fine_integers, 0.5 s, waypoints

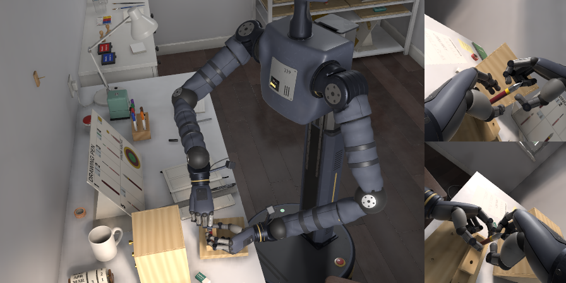R 521 125 119, 3 5 -100, 50 86 6, 13, tips 17 27 106, 17 67 108, 7 43 74, -10 40 66, -21 39 59. L 515 132 88, 53 -85 0, -85 -53 0, 30, tips 15 -24 125, 24 -69 125, 6 -70 125, -10 -40 66, -22 -39 60. Base. Camera 1016 1018 1268, -40 -67 -62, -83 55 -6
52077,12490,11899,8116,30171,937,1288,1701,2712,10596,1743,6660,10752,651,4340,7386,-991,4004,6599,-2134,3909,5949,51498,13182,8809,16029,-8902,16080,2985,1530,-2446,12457,2390,-6907,12540,585,-6954,12511,-989,-4030,6598,-2177,-3858,5966,0,0,0

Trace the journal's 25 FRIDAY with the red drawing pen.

52038,12475,11897,8123,30170,934,1278,1707,2690,10598,1743,6666,10747,670,4345,7407,-995,4001,6577,-2069,3909,5956,51608,13211,8792,16032,-8903,16077,1986,1530,-3046,12457,2390,-6407,12540,585,-6455,12511,-991,-4033,6615,-2122,-3876,5900,-1,0,2
